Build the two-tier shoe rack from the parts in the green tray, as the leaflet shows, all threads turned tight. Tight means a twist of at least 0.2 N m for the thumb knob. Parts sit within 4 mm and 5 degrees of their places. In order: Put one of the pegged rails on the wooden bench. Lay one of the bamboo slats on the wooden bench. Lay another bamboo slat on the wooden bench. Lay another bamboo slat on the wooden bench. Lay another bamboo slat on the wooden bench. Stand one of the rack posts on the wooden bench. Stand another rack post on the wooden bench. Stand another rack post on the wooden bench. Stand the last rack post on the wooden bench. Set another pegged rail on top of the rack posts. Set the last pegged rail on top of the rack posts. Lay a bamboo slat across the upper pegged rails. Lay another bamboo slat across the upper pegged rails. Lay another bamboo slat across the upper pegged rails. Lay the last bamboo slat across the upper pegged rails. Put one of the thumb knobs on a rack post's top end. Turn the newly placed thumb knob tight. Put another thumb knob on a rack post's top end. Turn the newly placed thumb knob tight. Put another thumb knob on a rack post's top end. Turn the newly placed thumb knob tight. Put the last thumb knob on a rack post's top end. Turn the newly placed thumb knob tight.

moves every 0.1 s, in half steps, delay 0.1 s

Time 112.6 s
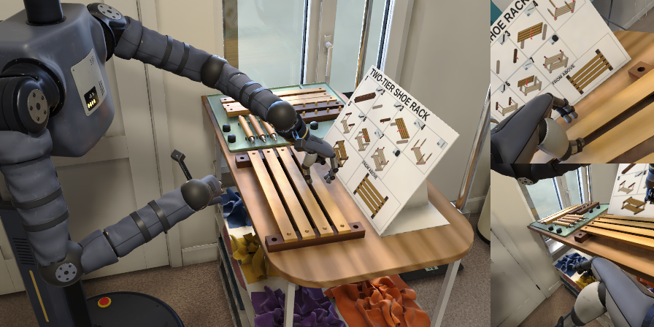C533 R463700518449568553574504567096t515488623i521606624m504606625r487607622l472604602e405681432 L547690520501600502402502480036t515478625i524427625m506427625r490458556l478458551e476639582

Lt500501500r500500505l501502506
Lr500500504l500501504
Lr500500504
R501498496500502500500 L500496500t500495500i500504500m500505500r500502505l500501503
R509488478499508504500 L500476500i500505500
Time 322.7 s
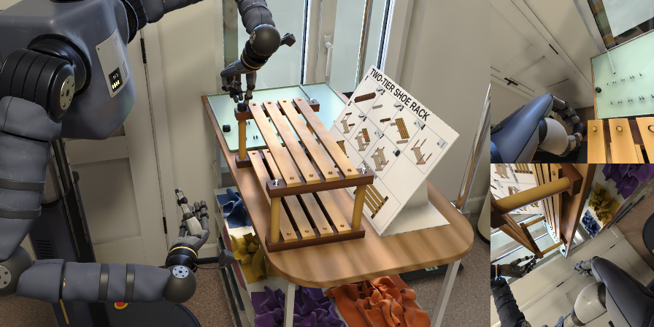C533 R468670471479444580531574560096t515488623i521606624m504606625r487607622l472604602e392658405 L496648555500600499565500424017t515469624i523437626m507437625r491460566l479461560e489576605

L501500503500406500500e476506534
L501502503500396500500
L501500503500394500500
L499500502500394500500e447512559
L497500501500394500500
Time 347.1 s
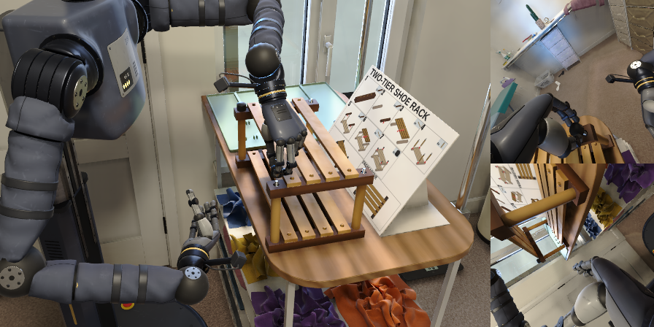C533 R474670470479444580532574560096t515488623i521606624m504606625r487607622l472604602e398658405 L515644466500600500458500591019t515472624i524438626m506437625r490457556l478458551e510590569

L473500504 B515500500
L473500504 B514500500
L475500503t502483495i498513495 B512500500
L480500503 B510500500
L482498502 B508500500
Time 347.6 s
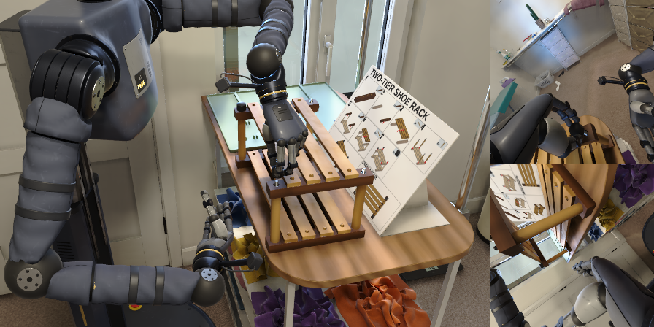C533 R482670469480444580531574560096t515488623i521606624m504606625r487607622l472604602e406658404 L516645466500600500458500591019t514472624i524439626m506437625r490457556l478458551e518590568

L489498500 B505500500
L494500500
hold
hold
hold
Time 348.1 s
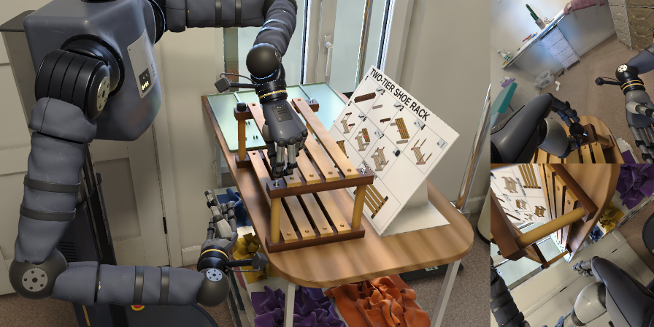C533 R484670469479444580531574560096t515488623i521606624m504606625r487607622l472604602e408658404 L516644466500600500458500591019t514472624i525439625m506437625r490457556l478458551e520591568

hold
L500514500
L499528502
L499528502
L499518502
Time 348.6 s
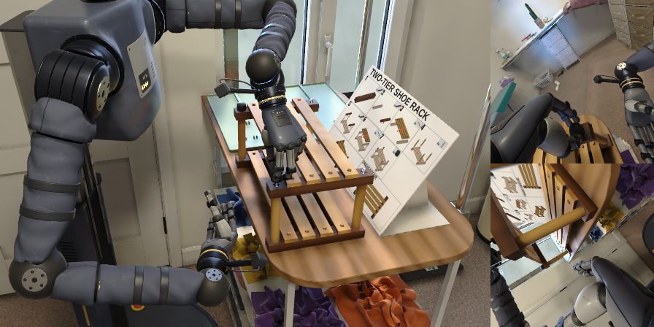C533 R484670469480444580531574560096t515488623i521606624m504606625r487607622l472604602e408658404 L515648466500600500459500591019t514472624i525439625m506437625r490457556l478458551e520593568

hold
L500502500
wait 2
L501504503
L502506505500506500500e500492506
L502506505502530501500e500478511
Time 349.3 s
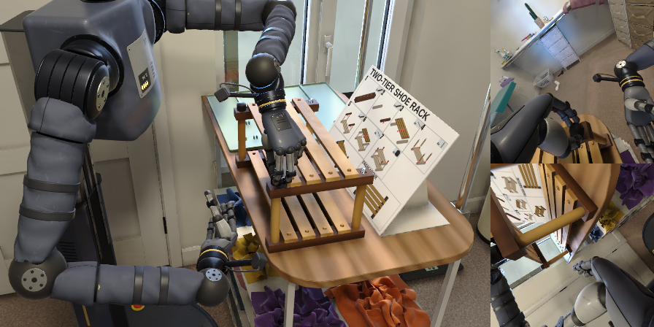C533 R484670469480444580531574560096t515488623i521606624m504606625r487607622l472604602e408658404 L515650466500600500459500591019t514472624i525439625m506437625r490457556l478458551e520594568

L503506503502556501500
L503506503500568500500t503483496i497512496m501505499
L504506501500572500500
L504506501500572500500
L502506501499572502500e502526479
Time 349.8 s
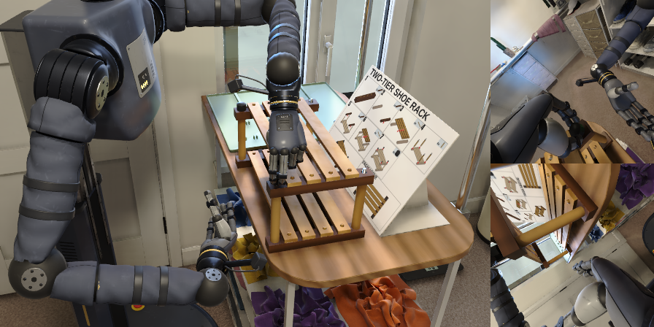C533 R483670469479444580531574560096t515488623i521606624m504606625r487607622l472604602e408658404 L516650467500600500505500600019t515473625i524439625m507438625r490457556l478458551e520591569

L502506501499578502500
L502506501500592500500e503534439
L502506501500602500500
L503508499502612501500e497514398
L503508499502618501500e492502385
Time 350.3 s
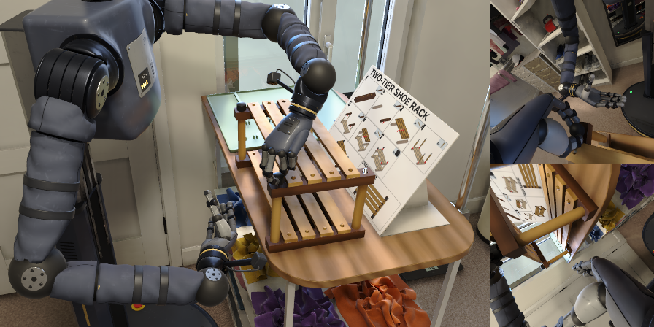C533 R483670469480444580531574560096t515488623i521606624m504606625r487607622l472604602e408658404 L516650467501600500574500568019t515473625i524439625m507438625r490457556l478458551e520598557

L501506498500620500500e484494382
L501506498501608503500t501487497i498509497m500502499
L501502498502566501500t500496499i499503499m500501500
L502500501t500501500i500499500m500499500
L503500503t500502500i500498500m500498500
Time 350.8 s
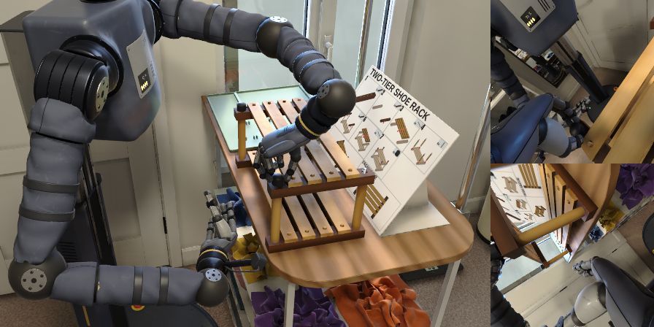C533 R483670469479444580532574560096t515488623i521606624m504606625r487607622l472604602e408658404 L516650466500600500598500482020t515473625i524438625m507437625r490457556l478458551e517597532

L501500503500502500500t500503500i500497500m500497500
Lt500504500i500496500m500496500
Lt500503500
Lt500501500m500498500
L500498500
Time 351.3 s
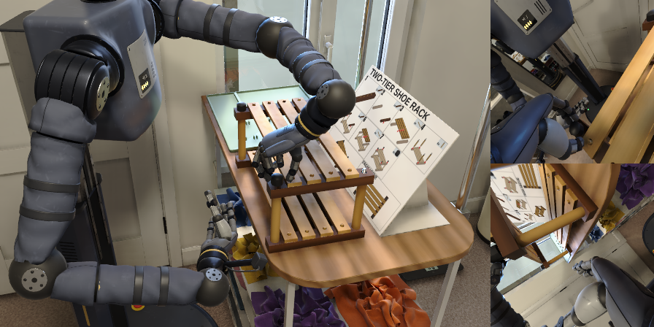C533 R484670469480444580531574560096t515488623i521606624m504606625r487607622l472604602e408658404 L516650466500600500598500480029t515477625i524433626m507432625r490457556l478458551e517597531

L502490501t500499500i500499500r500501502l500501501
L500482500r500502506l501502505
Lt500498500i500499500r500501504l500501504
L499496502r500503504l501502504
Lr500502504l501502503
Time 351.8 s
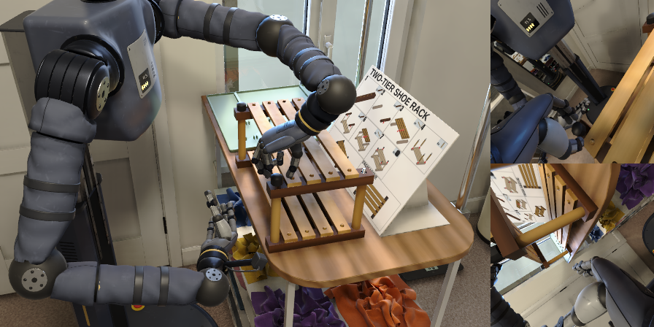C533 R484670469480444580531574560096t515488623i521606624m504606625r487607622l472604602e408658404 L516648466500600500598500480029t515476625i524432626m507432625r490459560l478460554e517596531

Ll501501503
hold
Lt499498500i500502500m500501500r500499503l500499502
L500500500500470500500t499494500i500506500m500505500r500499502e508500523
L500498500500424500500
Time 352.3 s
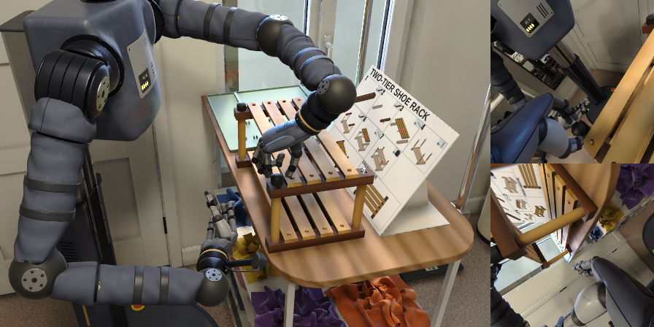C533 R484670469480444580531574560096t515488623i521606624m504606625r487607622l472604602e408658404 L516648466500600500598500482027t515474625i524433626m507432625r490460565l479461559e517596531

L501498503500394500500t500496499i500502499m499502499e521506601
L500498504500384500500t501490498i499504499m499504499r500500498l500500499
L500500504500384500500t500499500i500501500m500501500r500500501l500501500e508494611
L499500502498388499500i500500501m500501501r500500501
L498500499498398499500t500504501l500500501e499454584
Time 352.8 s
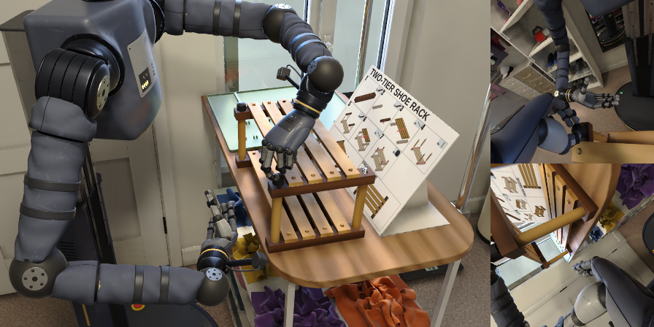C533 R484670469480444580531574560096t515488623i521606624m504606625r487607622l472604602e408658404 L516647467500600501570499571013t515466624i524438625m506437625r490460566l479461559e521596555

L498500499497412501500t500502500i500499500
L499498502497422501500
L499498502498428499500
L497500501498432499500
L496500499500434500500e500498504
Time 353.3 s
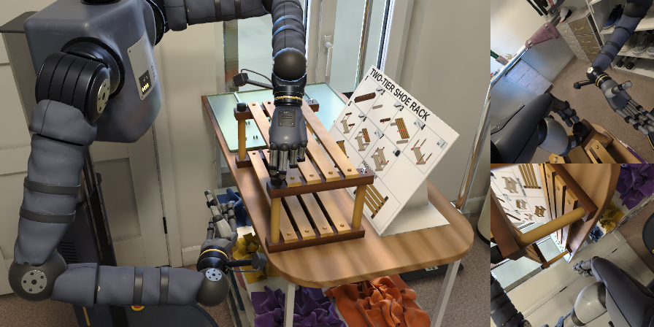C533 R484670469480444580531574560096t515488623i521606624m504606625r487607622l472604602e408659403 L516648467500600500502500600017t515469624i524437625m506437626r490460566l478461560e520583568

L496500499500434500500e504554501
Re500496500 L502502501500422500500e504572489
L504502501500408500500
L501498498500396500500
L498498495501390498500
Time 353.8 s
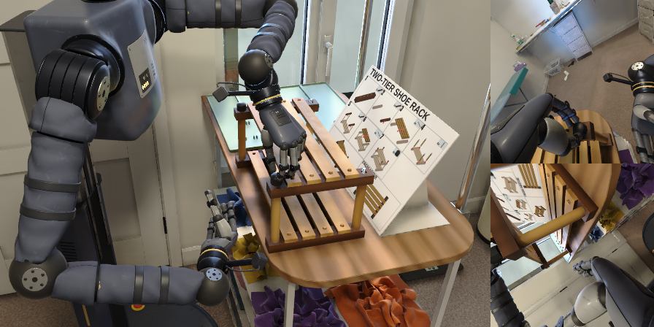C533 R484670469480444580531574560096t515488623i521606624m504606625r487607622l472604602e408658404 L516648467499600500435500576017t515469624i524437625m506437626r490460566l478461560e520591566

L498500495503386499500e499516394
L499502497503384499500e491510387
L500504500503408499500e489490408
L499510502503454499500
L499512502503512499500
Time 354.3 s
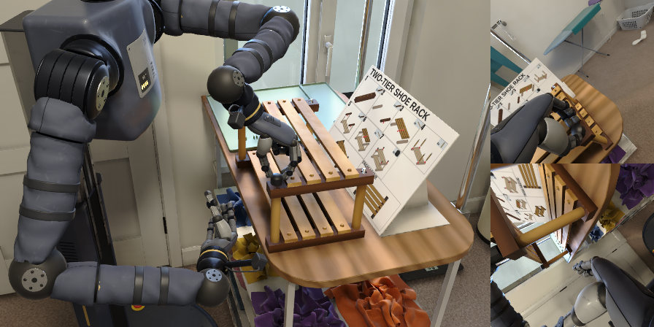C533 R484670469479444580531574560096t515488623i521606624m504606625r487607622l472604602e408658404 L516648466500600499400500494017t515469624i524437625m506437626r490460566l478461560e520594541

L499510504502566501500
L500508504501596503500
L502508505501608503500
L502508505502608501500
L500508504500606500500
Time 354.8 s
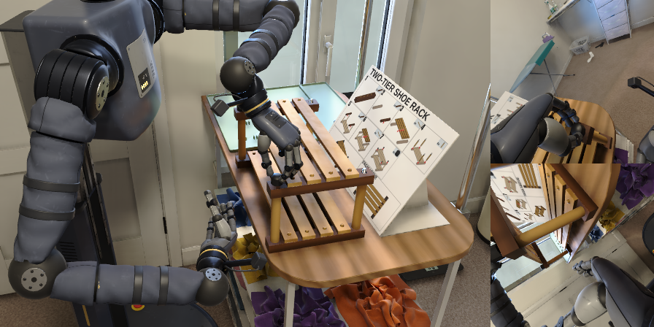C533 R483670469480444580532574560096t515488623i521606624m504606625r487607622l472604602e408658404 L516649466500600500419500559017t516469624i524437625m506437625r490460566l478461560e521591555

L499508502500600500500m501500500e495482561
L501508503499588502500
L504508501499578502500t498501501i500501500
L504508501497574501500
L504508501497572501500
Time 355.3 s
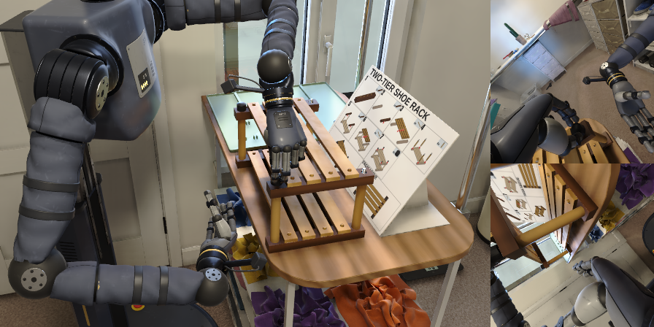C533 R483670469480444580532574560096t515488623i521606624m504606625r487607622l472604602e408658404 L515649467500600501488499599017t516469624i524437626m507437625r490460566l478461560e520586569

L504508501499572502500t498501500m500501499e502528490
L504508501499578502500e503534475
L502508501499586502500t498501500
L501508498499594502500m500501500
L501508498499602502500t498501500
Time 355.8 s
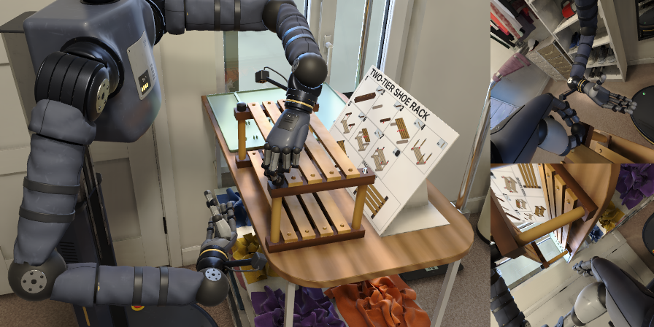C533 R483670469479444580532574560096t515488623i521606624m504606625r487607622l472604602e408659403 L516649467500600500556499583017t515469624i524437626m507437625r490460566l478461560e521593564

L501508498499608502500e496514402
L501508498499610502500
L501506498500600500500t498500500m499501500
L499496497499560502500
L500490500499522502500i500501499
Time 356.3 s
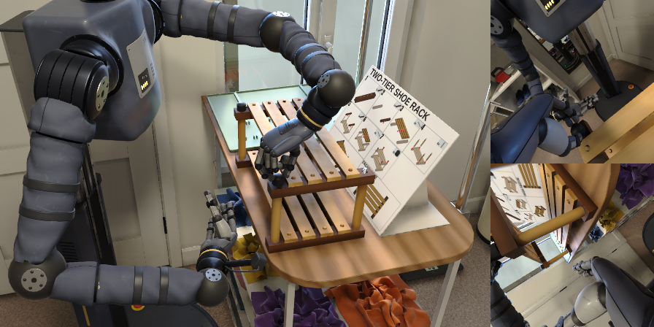C533 R483670469479444580531574560096t515488623i521606624m504606625r487607622l472604602e408658404 L516649466501600500600499507017t515470624i524437626m506437625r490460566l478461560e519597540

L501492503m500501500
Lt501500500i500499500
hold
hold
L501500498500454500500e509498542
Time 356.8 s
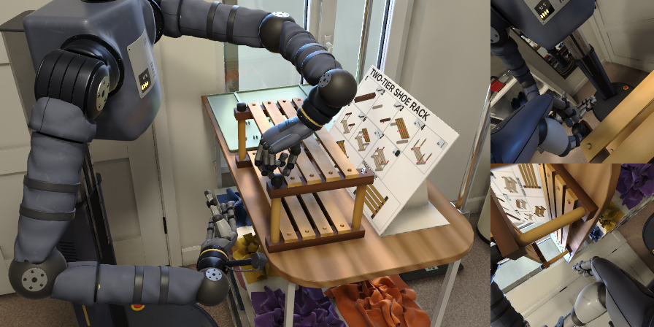C533 R484670469480444580531574560096t515488623i521606624m504606625r487607622l472604602e408658404 L516647467500600500600500503017t514470624i524437625m506438625r490460566l478461560e519596537

L500500500501406498500
L502500507500386500500m500499500e512498612
L500500506499386502500
L499500502498394499500e500466592
L497500497498404499500m501500500e499444568
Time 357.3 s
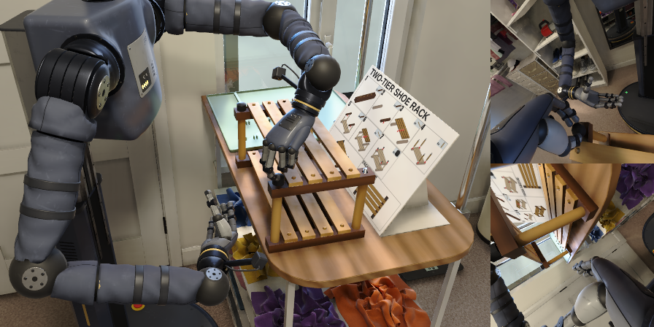C533 R484670469480444580531574560096t515488623i521606624m504606625r487607622l472604602e408658404 L516648467500600501564499577018t514470624i524437625m506437625r490460566l478461560e521595557

L497500497498414499500m501501500
L498500499497424501500e494432526
L499500502497432501500
L497498503500436500500e497472503
L496500500502432501500e502530505
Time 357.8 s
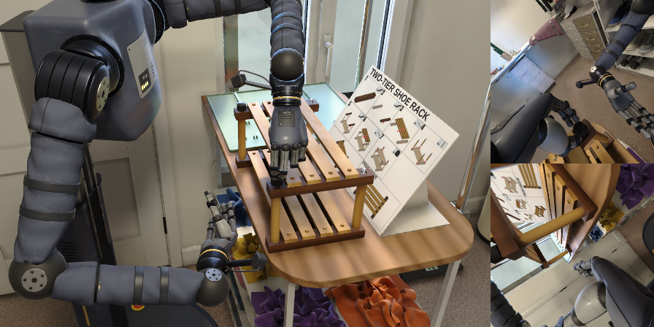C533 R484670469480444580531574560096t515488623i521606624m504606625r487607622l472604602e408658404 L516648467500600500497500600017t514470624i524437625m507437625r490460566l478461560e520579568

L499502497500424500500m499500500e506580500
Re500498500 L503502499498418499500e504588484
L502500501500406500500
L500500500503392499500
L497500497503386499500
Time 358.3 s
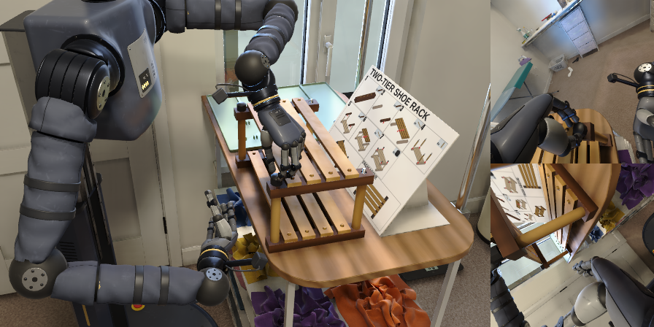C533 R484670469480444580531574560096t515488623i521606624m504606625r487607622l472604602e408658404 L516648467499600500428499570017t515470624i524437625m506437625r490460566l478461560e520593564

L498500495501384498500
L501500498503384499500e487508385
L500502500503388499500
L499506502503426499500
L497514501504476501500
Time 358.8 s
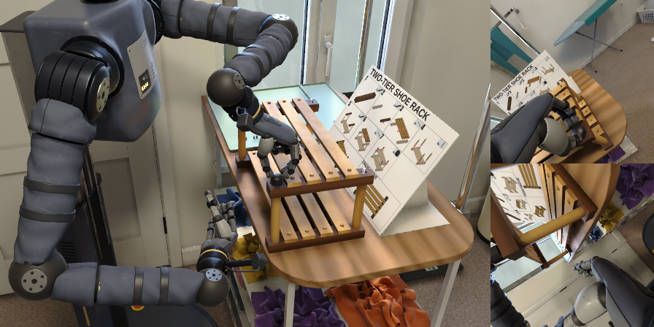C533 R484670469480444580531574560096t515488623i521606624m504606625r487607622l472604602e408658403 L516648466500600499403500475017t515470624i524437625m506437625r490460566l478461560e519598538

L499512504504534501500
L499508504502582501500e517472567
L500508504500604500500m501499500e517466588
L500508504502608501500t500496499i500502500m500501500r500500499l501500499e513474602
L500508504502610501500t500493498i499503499m500502499r500500497l501500497e505480601
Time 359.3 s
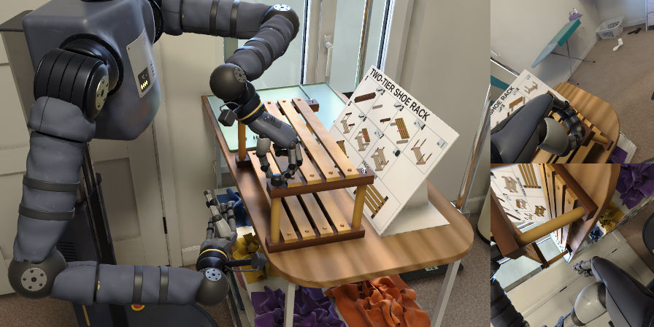C533 R483670469479444580532574560096t515488623i521606624m504606625r487607622l472604602e408658404 L516649466500600500404501528017t516469624i524437625m506437625r490460566l478461560e520594546

L501508503501610503500e500484599
L500508504499602502500t498495499m500503499r500500497l500500497e495484578
L502508505499592502500r500500497
L503508503499586502500l500499498
L504508501499580502500i500502500r500499498
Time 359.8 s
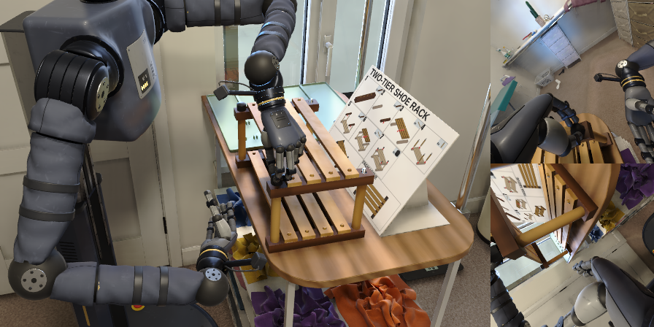C533 R483670469479444580532574560096t515488623i521606624m504606625r487607622l472604602e408658403 L515649467500600501464499593015t516468624i523438625m506437624r490460562l479461556e520589567

L504508501499574502500
L504508501499574502500
L504508500497576501500t498495499e500566485
L503508499499578502500e497590471
L502508501499586502500
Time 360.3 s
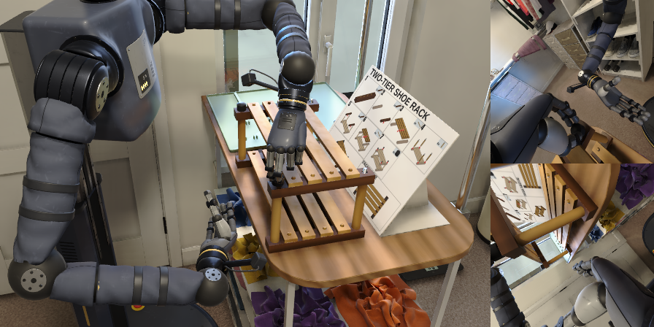C533 R483670469480444580532574560096t515488623i521606624m504606625r487607622l472604602e408658403 L516649467500600500532500595015t516468624i523438625m506437625r490459561l479460555e520593568

L502508501500598500500r499499499l500500499
L501508498500608500500
L501508498501610503500r500499498e496498395
L501502498501582503500t498495499l500499499e496482419
L501494498499540502500m500503500
